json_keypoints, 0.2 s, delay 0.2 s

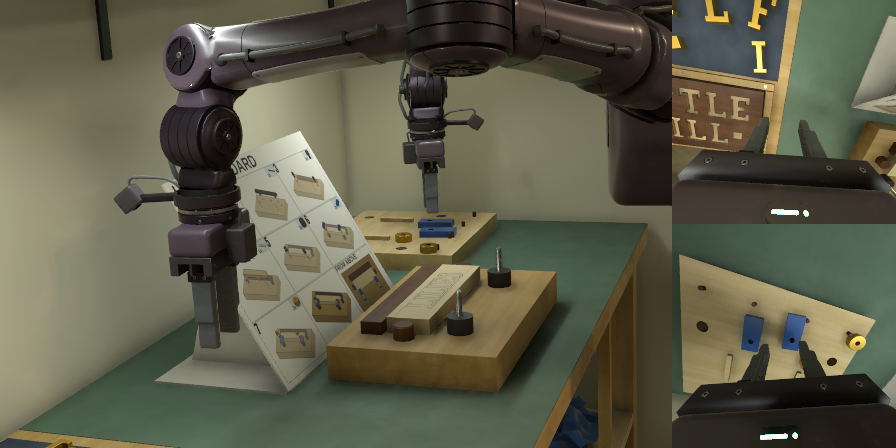R 490 -467 86, 0 1 -100, -32 95 1, 42. L 516 419 145, 0 0 -100, 0 -100 0, 42. Base. Camera 31 1461 514, 31 -92 -22, -95 -30 -6
{"right": {"points": [489.9, -468.0, 206.2, 499.3, -496.8, 86.0, 479.8, -438.0, 86.4]}, "left": {"points": [516.1, 418.6, 265.5, 515.8, 387.8, 145.4, 515.7, 449.8, 145.5]}, "base": [0.0, 0.0, 0.000]}

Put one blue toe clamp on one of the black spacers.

{"right": {"points": [505.3, -519.3, 202.1, 506.1, -549.8, 82.0, 505.1, -487.8, 82.2]}, "left": {"points": [516.3, 418.9, 265.6, 515.8, 388.0, 145.6, 515.8, 450.0, 145.6]}, "base": [0.0, -0.1, 0.000]}
